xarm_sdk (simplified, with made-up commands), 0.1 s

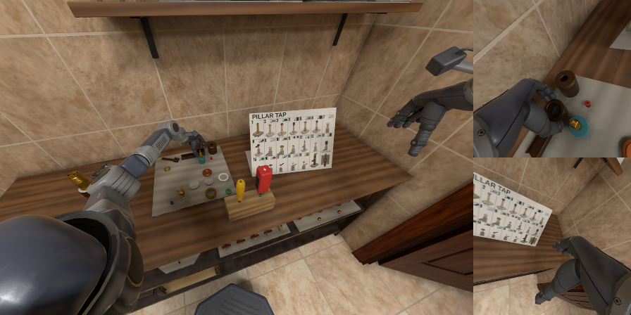R 532 -260 388, 0 0 -100, 100 0 0, 96, tips 15 -12 123, 21 106 124, 4 106 125, -13 107 122, -28 104 102. L 666 418 40, 0 -17 -99, -100 -1 0, 49, tips 15 -15 125, 24 -78 126, 6 -78 125, -10 -40 66, -21 -39 60. Base. Head 18 44. Camera 112 26 615, 68 22 -70, 31 -95 0
right.set_servo_cartesian([531.6, -260.1, 387.9, -179.9, 0.0, 90.0])
right.set_gripper_position(850)
right.move_thumb(15.0, -12.0, 123.1)
right.move_index(21.1, 105.6, 124.2)
right.move_middle(4.0, 106.3, 125.3)
right.move_ring(-12.5, 106.7, 121.6)
right.move_little(-28.1, 104.4, 102.2)
left.set_servo_cartesian([665.7, 418.3, 39.8, 179.8, -9.8, -89.4])
left.set_gripper_position(431)
left.move_thumb(15.2, -14.5, 124.7)
left.move_index(23.7, -78.3, 125.6)
left.move_middle(6.0, -78.1, 125.3)
left.move_ring(-10.3, -40.3, 66.0)
left.move_little(-21.0, -38.8, 59.7)
base.move(0.0, 0.0, 0.0)
head.move(18.0, 44.0)

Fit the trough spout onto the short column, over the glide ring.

right.set_servo_cartesian([531.4, -259.8, 388.0, -179.9, 0.0, 90.0])
left.set_servo_cartesian([665.4, 418.1, 39.7, 179.8, -9.8, -89.4])
left.set_gripper_position(369)
left.move_thumb(15.2, -16.0, 124.7)
left.move_index(23.7, -72.9, 125.6)
left.move_middle(6.0, -73.2, 125.3)
left.move_ring(-10.4, -40.4, 65.8)
left.move_little(-20.6, -38.9, 59.7)
base.move(-0.1, 0.0, 0.0)
